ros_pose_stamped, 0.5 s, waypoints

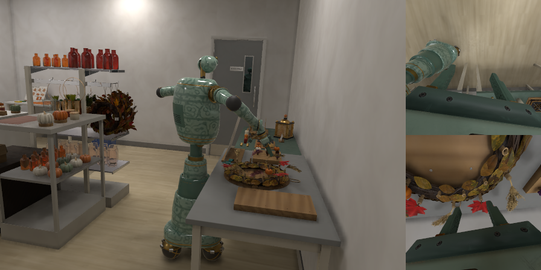R 266 -537 159, 41 -24 -88, 49 87 0, 58. L 195 500 324, 0 0 -100, 83 55 0, 80. Base. Camera -1073 -1949 683, 49 85 -22, 87 -49 4
right_pose: {position: {x: 0.2657, y: -0.5365, z: 0.1587}, orientation: {x: 0.247, y: 0.937, z: -0.064, w: 0.238}}
right_gripper: {position: 0.0580}
left_pose: {position: {x: 0.1950, y: 0.5001, z: 0.3243}, orientation: {x: 0.473, y: 0.881, z: -0.001, w: 0.001}}
left_gripper: {position: 0.0799}
base: {forward: 0.0000, left: 0.0000, turn_left: 0.000}

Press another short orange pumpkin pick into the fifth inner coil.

right_pose: {position: {x: 0.4077, y: -0.4109, z: 0.1580}, orientation: {x: 0.142, y: 0.959, z: -0.032, w: 0.241}}
left_pose: {position: {x: 0.1953, y: 0.5001, z: 0.3241}, orientation: {x: 0.473, y: 0.881, z: -0.001, w: 0.001}}
